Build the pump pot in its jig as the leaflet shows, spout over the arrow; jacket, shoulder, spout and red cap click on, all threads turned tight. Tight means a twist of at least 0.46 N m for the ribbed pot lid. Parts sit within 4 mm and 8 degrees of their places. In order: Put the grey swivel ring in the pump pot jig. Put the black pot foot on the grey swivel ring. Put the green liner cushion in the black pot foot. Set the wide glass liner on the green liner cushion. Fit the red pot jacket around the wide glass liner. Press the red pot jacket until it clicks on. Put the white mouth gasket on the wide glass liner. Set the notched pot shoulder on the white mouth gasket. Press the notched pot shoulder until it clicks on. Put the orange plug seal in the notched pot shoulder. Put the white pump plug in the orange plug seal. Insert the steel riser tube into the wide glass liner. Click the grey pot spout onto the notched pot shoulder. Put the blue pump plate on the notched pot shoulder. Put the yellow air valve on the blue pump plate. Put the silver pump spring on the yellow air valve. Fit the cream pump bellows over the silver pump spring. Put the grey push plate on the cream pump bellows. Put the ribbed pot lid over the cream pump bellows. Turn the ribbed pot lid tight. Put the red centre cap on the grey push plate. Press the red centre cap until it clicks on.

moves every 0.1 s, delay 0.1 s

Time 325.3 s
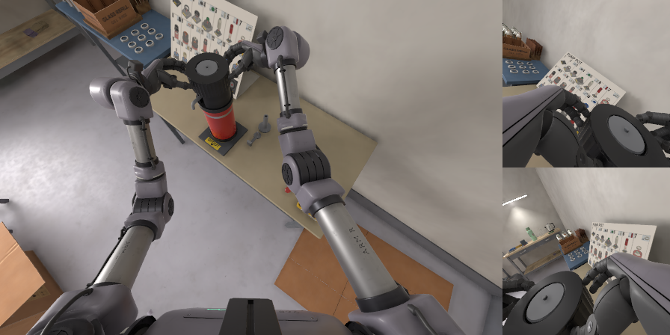C569 R479603379418554481480504598061t511509624i524587625m505582625r489541561l473539555e531595285 L446604368581551530537497407060t512491624i524412625m505420625r488459560l473461554e426629265

R494502497t504502501i500499501r500500502l500500502 Lt503498500r500500501l500501501
Rm500501500l500500502 Lt503499500m500499500r500501502l500501502
Rt504501501r500500502 L505502500499501500500r500501503
Li500504500m500499500l500500502
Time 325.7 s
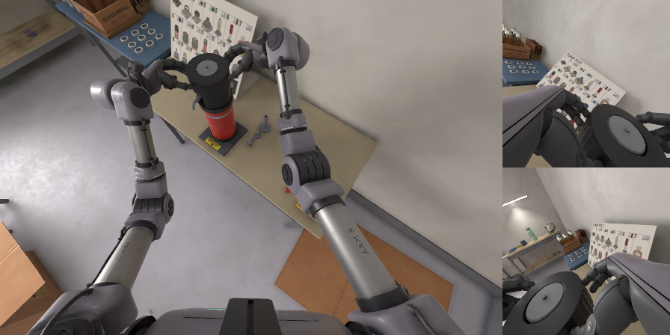C569 R479604379418554481480504598061t511509624i524587625m505584625r489541563l473538557e531596284 L446604369581551530537497407062t512492624i524413625m505418625r489459561l473462555e426629265

Rt504505500i500497500m500498500 Lt503499501r500500502
R496502497m500498500r500500499 L503502499t503500501i500503501m500498500
R504502499t504498501i500504501m500506501r500499500 L495502496t503506501i500496502m500492501r500500502l500501501
R513502502t503485501i501511501m500517501r500499502l500499502 L486502493t502515500i501490502m500482501r500500503l500501502
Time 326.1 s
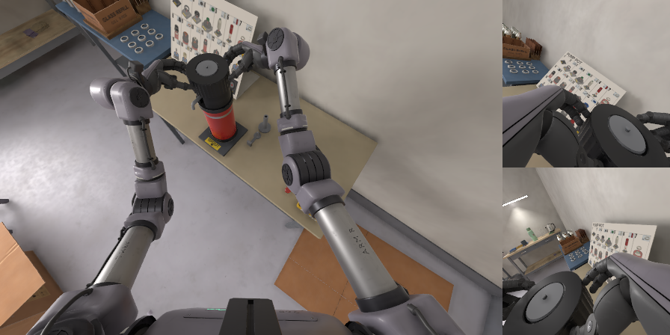C569 R479604379418554481479504598060t512510624i524587625m505583625r489541563l473538557e531596284 L445604368581551530536497407062t513492624i524413625m505416625r489459563l473462557e426629265

R520501504t502478499i501515500m500522500r500500503 L480501492t501519499i502482499m500479500l500501502
R522503504500501501500i501511499m500517499 L480498493499499502500l500500502
R519510502500503504500i501508498r500500501l500500501 L488494496496496505500
R514522498500505508500t500497499 L498489499492492508500
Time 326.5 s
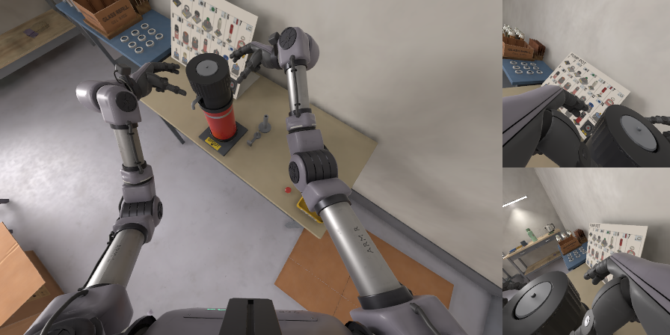C569 R487605380417553481480504598096t515490624i526602626m505605625r489540566l473537559e535596285 L438604365579553530537496407096t515511623i526396625m505395625r489460566l473463559e418629263

R507537492501508514500 L509483502489488513500m500499500
R502548487501511518500 L517479505486484517500
R500555485500512520500 L521477506484482518500
R499555486500512521500 L523477506483482519500
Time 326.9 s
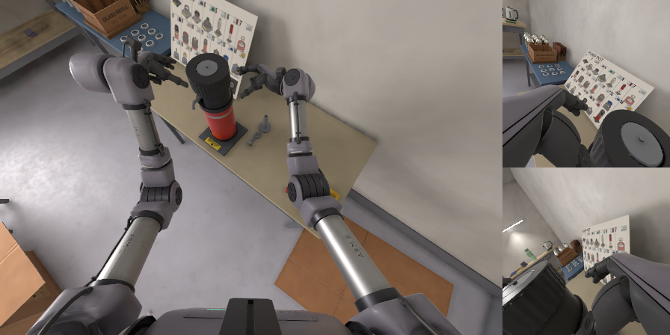C569 R489621377406534493492500600096t515488623i526605624m505606625r489540566l473537559e538614277 L441597367561572532556490418096t515512623i526395625m505394625r489460566l473462560e434622273

R499554487501512520500 L524479507483483519500
R499551487501512519500 L526482507483483519500
R499539489500509515500 L527487508483482519500
R499526493500506510500 L527491509484483519500
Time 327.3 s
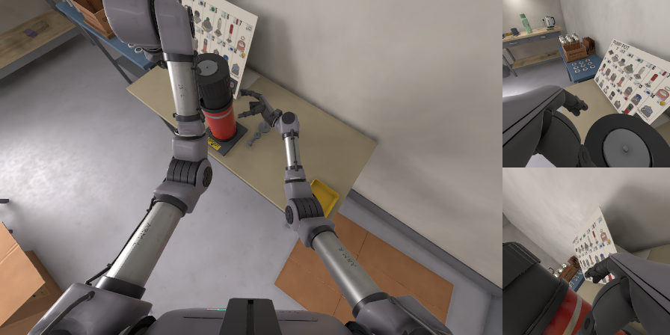C569 R489642372401507510510500600096t515488623i526606624m505606625r489540566l473537559e538630263 L449590369533591524577489438096t515512623i526395625m505394625r489460566l473462560e459603284

R499512498500503505500 L527494510485484518500
L526498510487485517500
R499500500 L522499508489488514500
L516500506492491510500
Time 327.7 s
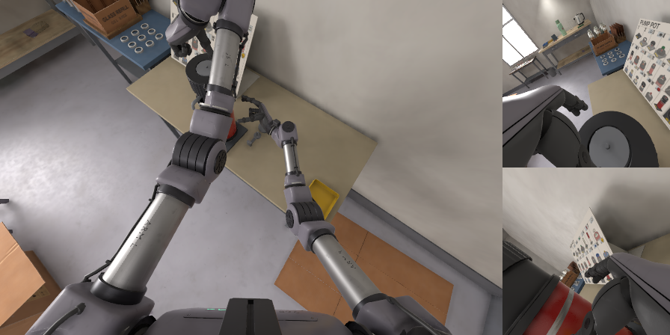C569 R488646371401500514514500599096t515488623i526606624m505606625r489540566l473537559e539632260 L459589373504600508591500459096t515512623i526395625m505394625r489460566l473462560e471583288

L508501503495495505500
hold
hold
hold
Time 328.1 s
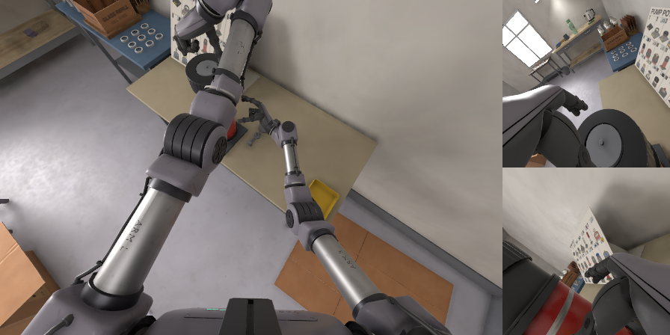C569 R488646371401500513513501599096t515488623i526606624m505606625r489540566l473537559e539632260 L462589374497600501594503465096t515512623i526395625m505394625r489460566l473462560e473570289

hold
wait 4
Rt500498500i500503499m500501500
Rt500491496i501511494m500507496r500501508l500500503
Rt500482491i502519488m500516490r499515534l500501520
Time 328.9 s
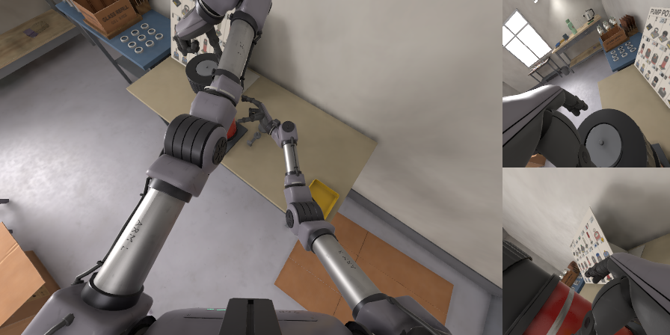C569 R488646371401500513513500599096t515487623i526607624m505607625r489540566l473537559e539632260 L462589374497600501593503464096t515512623i526395625m505394625r489460566l473462560e473570289

Rt500479486i502521484m500519486r496557547l495529543
Rt500482487i502517484m500517486r493584529l485572532
Rm500512489r494572506l482585502
Rm500508493r496539491l487561480
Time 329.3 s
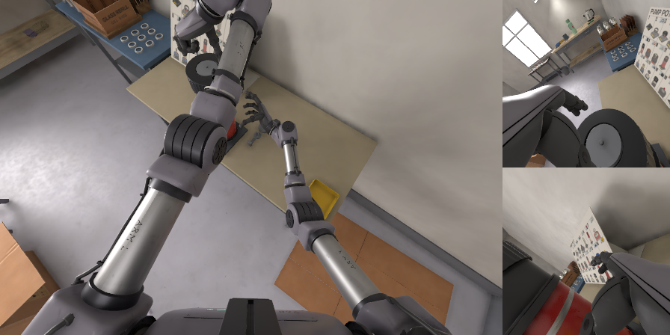C569 R488646371401500513513500599096t515464609i529629607m505627610r484604614l464583606e539632260 L462589374497600501593503464096t515512623i526395625m505394625r489460566l473462560e473570289

Rr498516491
Rm500502499r499509494l499506492
hold
hold
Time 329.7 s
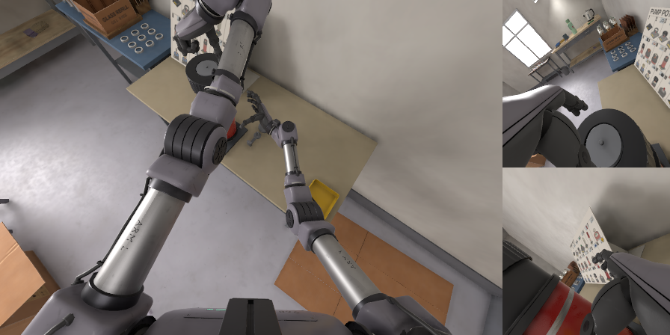C569 R488646371401500513513500599096t515463607i529632604m505633605r481631602l455624583e539632260 L462589374497600501593503464096t515512623i526395625m505394625r489460566l473462560e473570289

hold
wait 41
R491500501t500500499i500498502m500497502r500498502l501497504 L500505500500500501500
R481500502t500503502i499496505m500495505r501496505 L501511501
R474500504t500503502m500495505 L500514501
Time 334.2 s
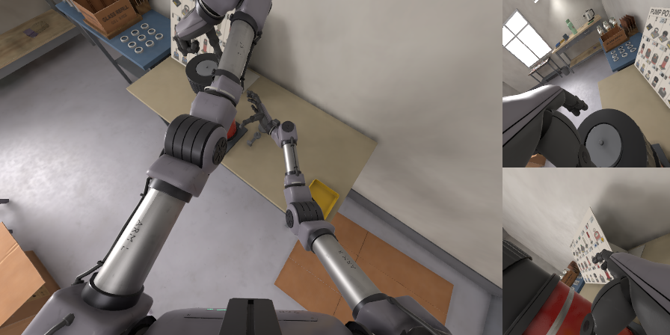C569 R487646371401500513513501599096t515462607i529631605m505633606r481632602l456622585e538632260 L462589374497600501593503464096t515512623i526395625m505394625r489460566l473462560e473571289

R472501504t500504503i499495505m500495505r500496504 L500512501500501500500
R475500504t500504502i500498501m500499500r500497503 L500507501
R480500503t500509507i500495503m500497501
R488500502501500500500t500501500i500498501m500499500
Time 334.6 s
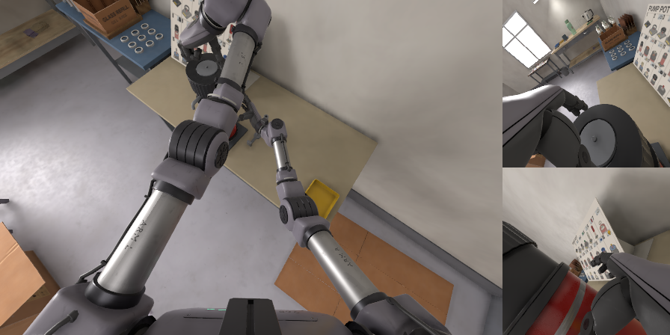C569 R476646372401500513513501599096t515467610i528626610m505627611r482627607l456620588e533628263 L462594374496600501593504464096t515512623i526395625m505394625r489460566l473462560e474574289

Rt500499499i500500501m500499501r500499500
R500501500i500501499m500500501
hold
hold
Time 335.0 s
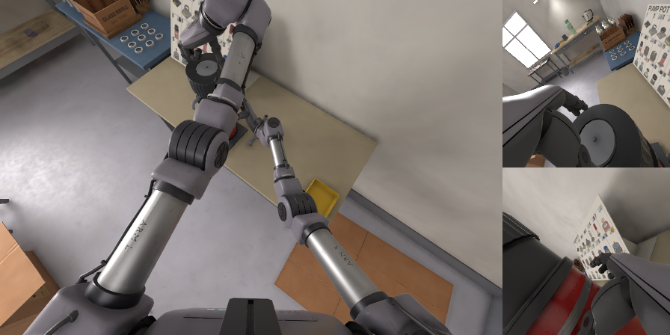C569 R473646373401500513513500599096t515468611i528625611m505626611r482626608l456620588e532626265 L462594374496600501593504464096t515512623i526395625m505394625r489460566l473462560e474574289

hold
hold
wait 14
L500503500
L500506500
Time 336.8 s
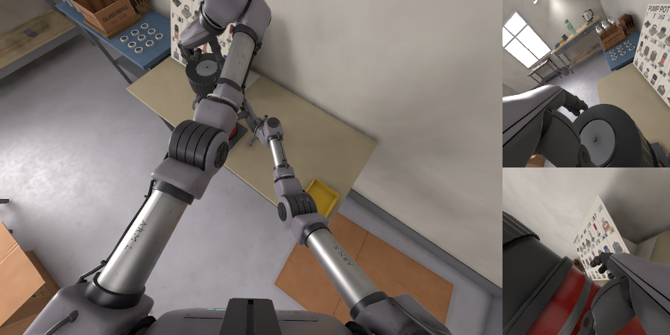C569 R473646373401500513513500599096t515468610i528625611m505626612r482626608l456620588e532626265 L462594374496600501593504464096t515512623i526395625m505394625r489460566l473462560e474574289

L501508499
Rt500501501i500500501m500498502r500499501l500498502 L501510499
R497499501i500501500m500499500r500498502 L501510499499500499500
R493500501t500505503i500498501m500498500r500496503l501497503 L501510499
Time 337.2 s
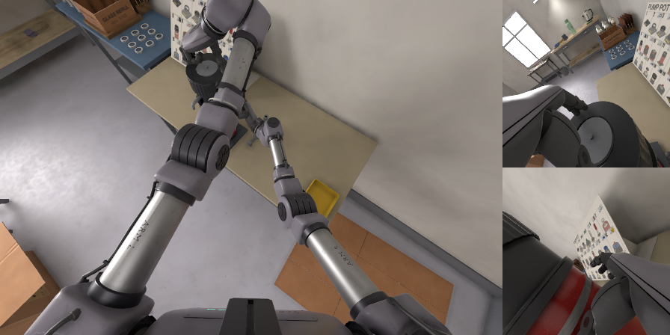C569 R473646373401500513513500599096t515468611i528625611m505625613r482625609l456619589e532626265 L462597374497600502593504464096t515512623i526395625m505394625r489460566l473462560e474577288

R490500500t500501503i500497502m500497502r500498502 L501511499
R489501500499500499500t500502503m500500501r500498502 L501512498
R491501500t500504502i500497502m500499501
R494501500t500500501i500499501m500499501 L502512498498501499500
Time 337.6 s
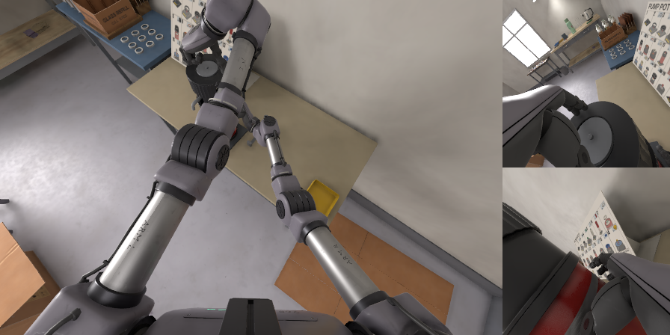C569 R468646374401500513513500599096t515471614i528623613m505624614r482623611l457617592e530624266 L462597374497600502593503464096t514513623i526395625m505394625r489460566l473462560e474577288

Rt500503501m500499500r500497502l501498502 Lm500500501
Rt500506504i500499501m500499501r500496503l501496504 Lt502500500
L501512498499500500500
Ri500498501m500499501 Lm500502502
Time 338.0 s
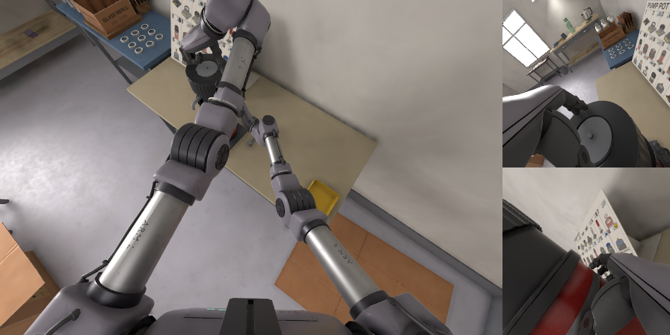C569 R468646374401501513513500599096t515471614i528621614m505623614r483619614l458614594e530622267 L463597374497600501593503464096t514512623i526395625m505393624r489460566l473462560e474576288

hold
Lt502500500
Lt502500499
Rt499504502i500499501m500499501r500499501l500499501 Lt503499500
Rt499504502i500498502m500498502r500498502l500498502 Lt503497501
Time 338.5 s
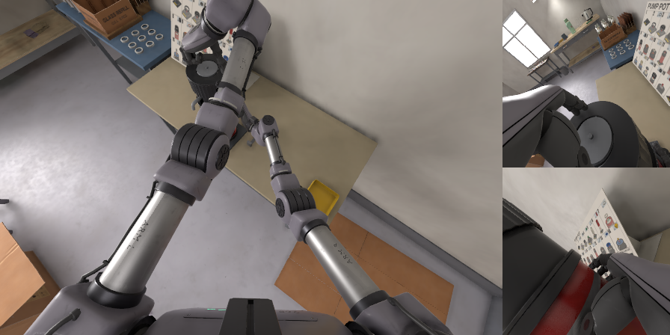C569 R467646374401501513513500599096t515476617i528620615m505622615r483618615l458613596e530622267 L463597374497600501593503464096t514513622i526395625m505393625r489460566l473462560e474576288

Rt500506503i500496502m500497502r500497502l501497502 Lt503495502m500502501
Rt500507503i500496502m500497501
Rt500508504m500497501 Lt503496501
Rt500509503i500498501r500499500
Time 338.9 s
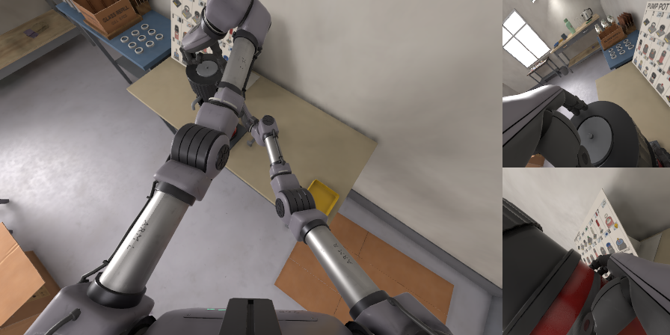C569 R467646374401501513513500599096t515477618i527616617m505618617r483615617l459609598e530622267 L463597374497600501593503464096t515512623i526395625m505393625r489460566l473462560e474576288

R500500499t500510504i500498501 Lt503496501
Ri500498501 L500512499m500504502
Rt500510504i500498501m500499501
Rt500511504i500498501m500498501 Lt503497501
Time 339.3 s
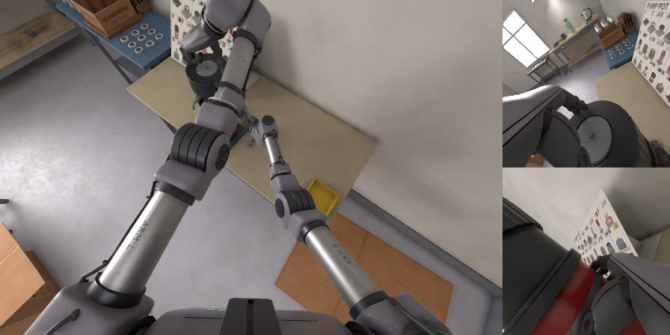C569 R467646373401501513513500599096t515479619i527614618m505617618r483615617l459609598e530623267 L463597374497600501593503463096t515511623i526395625m505392625r489460566l473462560e474576288

Rt500511504 Lm500505502
Ri500498501r500499501 Lm500505501
Rt500512504i500498501l500499501
Ri500498501 Lm500505501
Ri500498501
Rm500499500
hold
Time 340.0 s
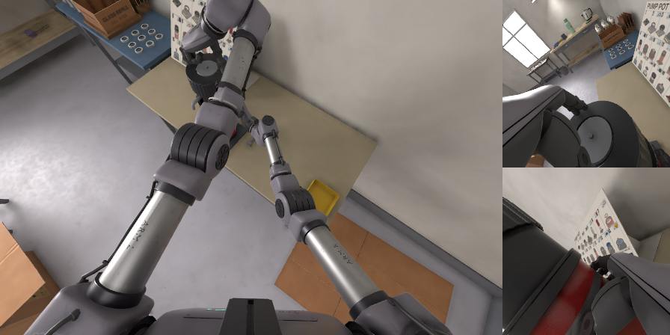C569 R467646373401501513513500599096t515479619i527613619m505615619r483614618l459609599e530623267 L463597374497600501593503463096t515512623i526395625m505393625r489460566l473462560e474576288

hold
hold
Lm500506502
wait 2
Lm500506501
hold
Rt500512504
hold
L501512499499502499500m500507502
L501512499499515499500
Ri500497501 L501512499499531499500
Ri500497501 L501512498499542499500
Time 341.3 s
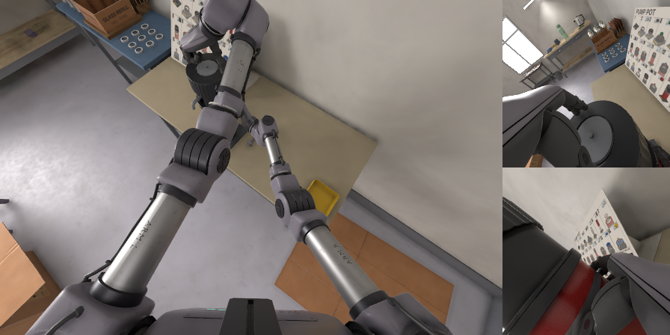C569 R467646374401501513513500599096t515480619i527613619m505615619r483614618l459609599e530623267 L463597374498600501587503450096t517512623i526395625m505393625r489460566l473462560e474580288

Ri500497501 L501512498499546500500m500508502
Ri500497501r500499501 L500511498499549500500t500497500
L500511499499551499500
Rt500506502i500499500r500499500 L500511499499550499500
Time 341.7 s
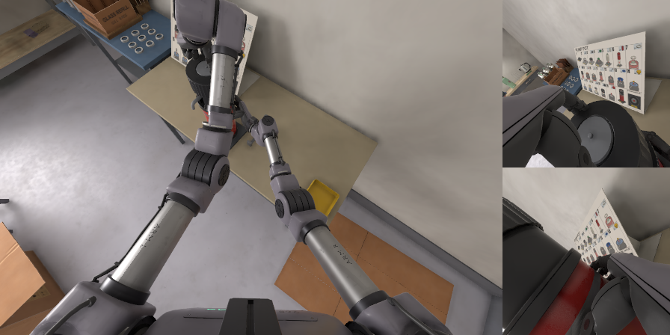C569 R467646373401501513513500599096t515480619i527613618m505615619r483614618l459609599e530623267 L462597374499600503537503407096t517512623i526395625m505393625r489460566l473462560e472595284

Rt500499500i500500501r500500499 L500511499499550500500t499496501
Ri500501500m500501500r500501499l500501500 L500511499499550500500m500508502
Rt500499500i500501499m500502499r500502499l500501499 L500511498499550500500
R502501499i500502498r500502499l500501499 L499511498498550500500t499494501
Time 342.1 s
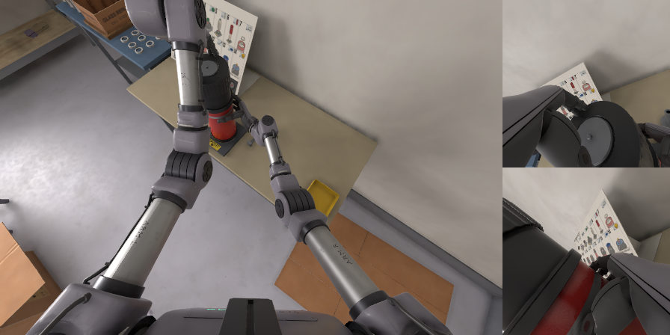C569 R467646374401501513513500599096t515477618i527614619m505615619r483614617l459609598e530623267 L462597374500600504466503406096t517514622i526395625m505394625r489460566l473462560e461598286

R505501498t500499500m500502498r500502499l499503498 L499511498498550500500t498494501
R508501498t500497496i501506496m500505496r499505496l499506495 L499510498498546499500
R508501497t501493491i501508495m500508495r499508493l498510491 L499510498498539499500m500506502
R507501497t500494493i501508495m500508496r499508493l498508493 L499510499498533500500
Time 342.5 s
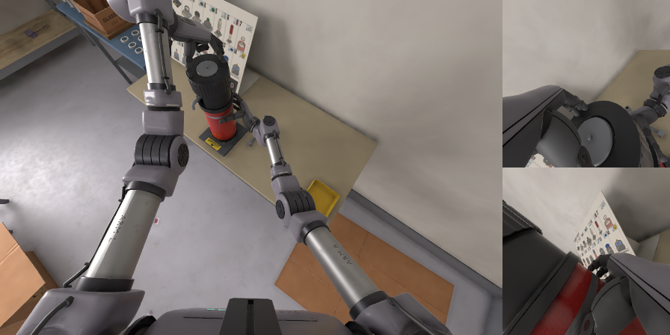C569 R469646374401501513513500599096t515473616i527618615m505619615r483618615l458610598e530624266 L462597374502600502414503449096t516512622i526395625m505394625r489460566l473462560e448588292

R507501497t500496496r499507495 L499510499498526500500t497495501
R507501498 L499510498498515500500
R507501498i500501499m500501499l499504496
Lm500506501
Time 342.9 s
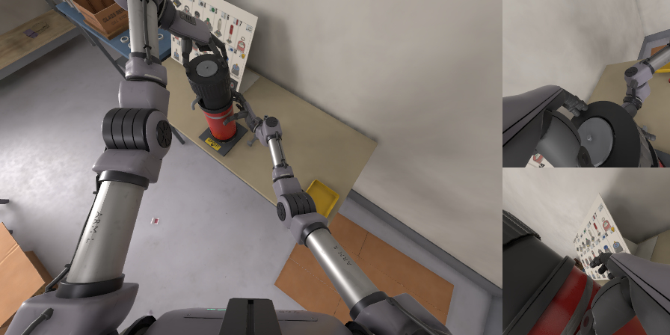C569 R472646373401501513513500599096t515469611i528624612m505625612r482626608l457617591e531625265 L462597374503600501403503477096t516511622i526395625m505394626r489460566l473462560e445571294

Rt500499499 L500510498499500501500
Ri500501500
hold
L499510498
hold
R501501497
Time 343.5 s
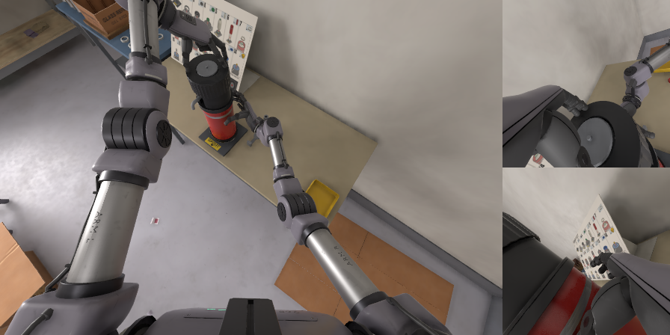C569 R473646373401501513513500599096t515468611i528626611m505626612r482626608l456620588e532626265 L462597374503600501403503477096t515511622i526395625m505394625r489460566l473462560e445571295

Lt497496501
hold
hold
Lt498496501
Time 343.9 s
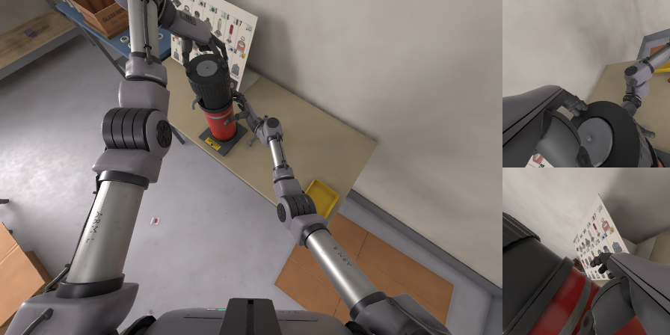C569 R473646373401501513513500599096t515468611i528626611m505626612r482626608l456620588e531626264 L462597374503600501403503477096t515512622i526395625m505394625r489460566l473462560e445571295

hold
Lm500505502
hold
hold
Lm500505501
hold
hold
hold
Lt499497500
hold
hold
hold
Lt499496501
hold
hold
hold
Lt499496501
hold
hold
hold
Lm500505502
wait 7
Lt500497501
Lm500505501
hold
hold
hold
hold
hold
